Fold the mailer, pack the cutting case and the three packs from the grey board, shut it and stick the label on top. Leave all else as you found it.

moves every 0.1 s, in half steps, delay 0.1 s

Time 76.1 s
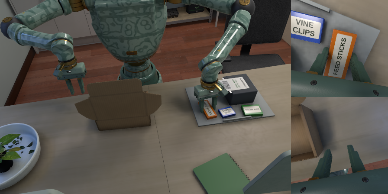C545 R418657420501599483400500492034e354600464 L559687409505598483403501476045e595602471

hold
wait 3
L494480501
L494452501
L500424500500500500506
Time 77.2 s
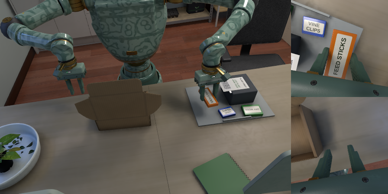C545 R418657419501599483400500492034e354600464 L557665410503598482403499477044e598595475

L416464524502506498500e476476465
L399486527500508500500e470484457
L397496526500508500500
L398500522500508500500
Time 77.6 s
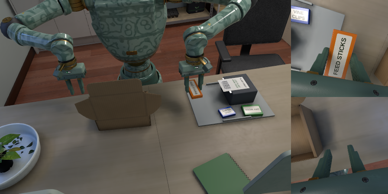C545 R418657419501599483400500492034e354600464 L539658414503598482401500483044e594590469

L396502518502508500500
L394506511502508502500
L395508505500508502500
L396510500500508500500
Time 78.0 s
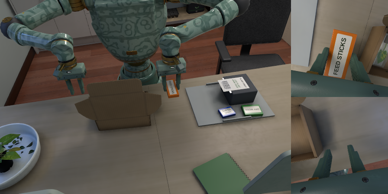C545 R418657419501599483400500492034e354600464 L516659417502598483401500488044e582588457

L397512494500508500500
L400514490
L405512487
L415512487
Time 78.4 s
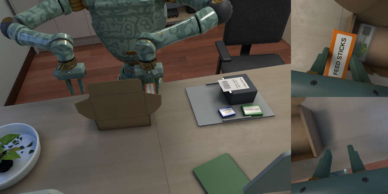C545 R418657419501599483400500492034e354600464 L494662416502599483400500493044e564589445

L425510487
L437510487
L451508488
L473504494
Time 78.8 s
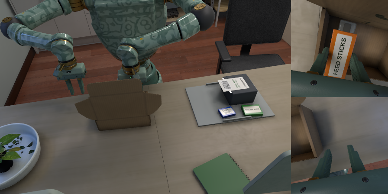C545 R418657419501599483400500492034e354600464 L479665413501598483400500493044e547592440

hold
L500498500
hold
L500500498
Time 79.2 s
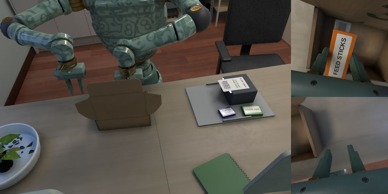C545 R418657419501599483400500492034e354600464 L477665412501598482400500493044e544592439

L502506490500502500500
L505514485
L502534488
L501552494
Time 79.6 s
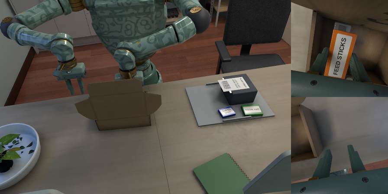C545 R418657419501599483400500492034e354600465 L477667410501598482400500493044e544594439

L500556498
L501550496
L501540496
L500530498
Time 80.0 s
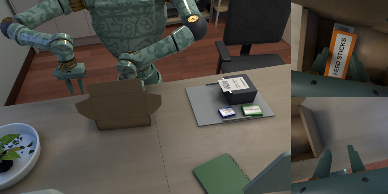C545 R418657419501599483400500492034e354600465 L477679409501598483400500494044e542602439

L500516500
hold
hold
L500500500500500500528
L500500500
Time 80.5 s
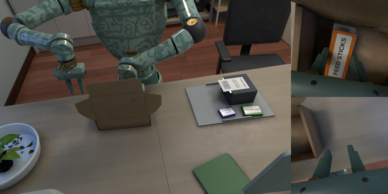C545 R418657419501599483400500492034e354600465 L477682409501598482400500494044e542604440

hold
L500498502
L500492502
L500460502
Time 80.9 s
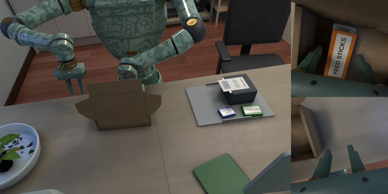C545 R418657419501599483400500492034e354600465 L477682409501598482400500494072e542604440

L502426502
L505406503
L515406505
L548428504502498500500
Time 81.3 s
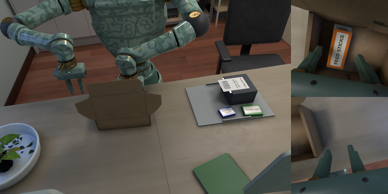C545 R418657419501599483400500492034e354600465 L477669409501598482400500494072e544596439

L582456498504496501500
L601476494504494501500
L606486493502494500500
L604492492502494498500
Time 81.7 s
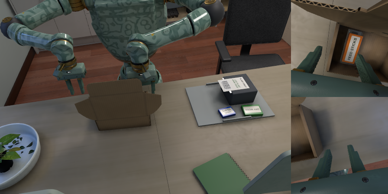C545 R418657419501599483400500492034e354600465 L492658409500599484400499491072e558589443

L604496492504494499500
L604500492
L606500493502496500500
L606500493502494500500
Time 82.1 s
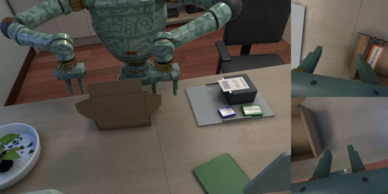C545 R418657419501599483400500492034e354600465 L515657407501599486401499487072e575589451

L602502492502494498500
L602506492502494498500
L604506492502494500500
L603508494502496500500
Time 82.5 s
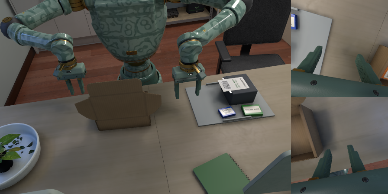C545 R418657419501599483400500492034e354600465 L537658405501599488401499483072e588591462

L601510494502496498500
L597512495502494498500
L593514496502494500500
L584516498502496500500
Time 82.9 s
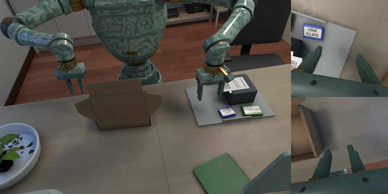C545 R418657419501599483400500492034e354600465 L559660404502599490402499480072e595593471

L573518500
L561518500500498500500
L549516502
L528510502
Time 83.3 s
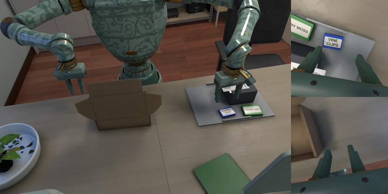C545 R418657419501599483400500492034e354600465 L575664404501600491402499478072e599595476

hold
hold
hold
hold
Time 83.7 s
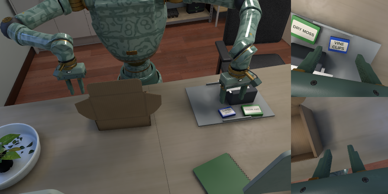C545 R418657419501599483400500492034e354600465 L579666404501600491403499477072e599596477

L500524502500498498500
L497548504e495510493
L497560504
L500560502500498498500
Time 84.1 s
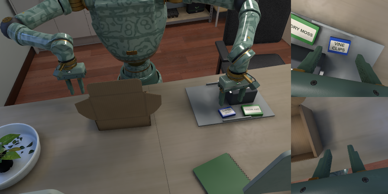C545 R418657419501599483400500492034e354600464 L579671404502600491403500477072e599597476

L499556504
L500548502500500500500
L500538502
L500530502
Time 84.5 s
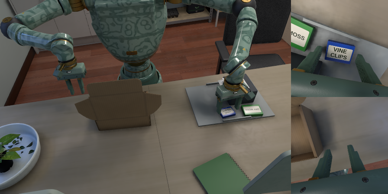C545 R418657419501599483400500492034e354600464 L579683404503600492403501476072e597602473

L500516500
L500504500
hold
hold
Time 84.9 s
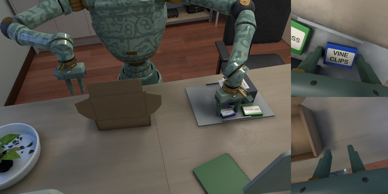C545 R418657420501599483400500492034e354600464 L579687405503600492403501476072e596603473

L500502500500500502496
hold
L498502500500500502496
hold
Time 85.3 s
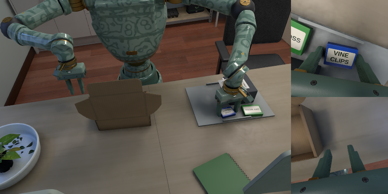C545 R418657420501599483400500492034e354600464 L579687405503600492403501476069e596603473

L498502500500500502496
hold
L496502499498500502496
hold
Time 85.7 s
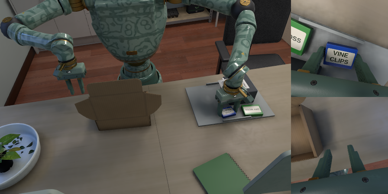C545 R418657420501599483400500492034e354600464 L579687405503600492403501476062e596603473

L498502500500500502496
hold
L498502500500500502496
hold
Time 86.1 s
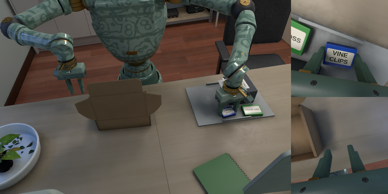C545 R418657420501599483400500492034e354600464 L579687405503600492403501476059e596603473

hold
L498476500
L498446500
L498418502
L497406504
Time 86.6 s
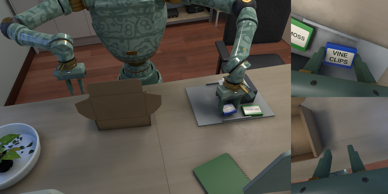C545 R418657419501599483400500492034e354600464 L579680404503600492403501476059e597601474

L484404507
L467410512502502500500e506462509
L436440522502504500506e500470500
L408470532502506498500e493482486
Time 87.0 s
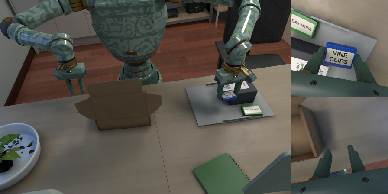C545 R418657419501599483400500492034e354600465 L574660406502600491403500477059e599594477

L395490536502506498500
L393496536500506500500
L391500533500506502500
L390502529502506502500
